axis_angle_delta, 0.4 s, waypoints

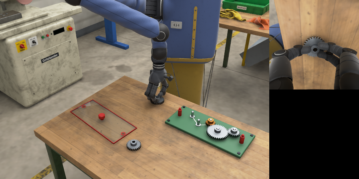R 535 -130 895, 8 -2 -100, 84 -54 7, 17, tips 0 -20 157, 15 20 159, -15 20 159. Base. Camera 1773 -28 1754, -83 -15 -54, -15 99 -4

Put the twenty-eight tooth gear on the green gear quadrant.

position: 0.4 0.4 3.6; gripper: 0.2; thumb: 0.0 1.5 -0.8; index: 0.0 -1.3 -0.6; middle: 0.0 -1.3 -0.6
base: 0.0 0.0 0.0
